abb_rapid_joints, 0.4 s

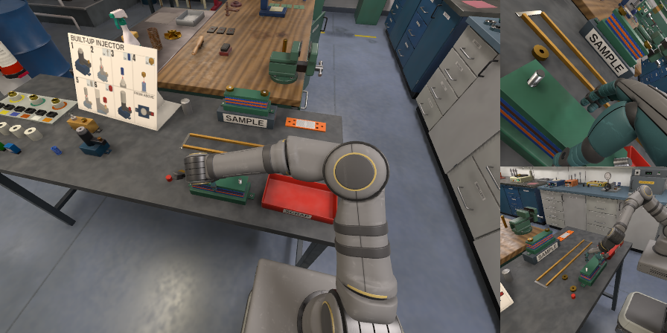R joints -8 47 68 102 -87 71 107, 375 367 77, 0 0 -100, 100 0 0, 68, tips 12 -1 104, 18 80 105, 4 80 105. Torso joints 532. Base. Head 13 52. Camera 13 177 647, 60 14 -79, 23 -97 0
MoveAbsJ [-7.9,46.9,67.8,102.0,-87.3,71.4,106.5], vmax, fine, tool0;
g_MoveTo 68.4;
Set_thumb [12.3,-1.1,104.5];
Set_index [18.0,79.9,105.5];
Set_middle [3.7,79.9,104.9];
Set_torso [532.1];
Set_base [0.0,0.0,0.0];
Set_head [13.2,52.1];

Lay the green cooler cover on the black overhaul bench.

MoveAbsJ [-7.9,46.9,67.8,102.0,-87.2,71.4,106.4], vmax, fine, tool0;
g_MoveTo 37.2;
Set_thumb [14.4,30.3,101.5];
Set_index [17.0,58.8,104.6];
Set_middle [3.7,65.8,104.2];
Set_base [-0.1,0.0,0.0];
Set_head [13.3,52.2];
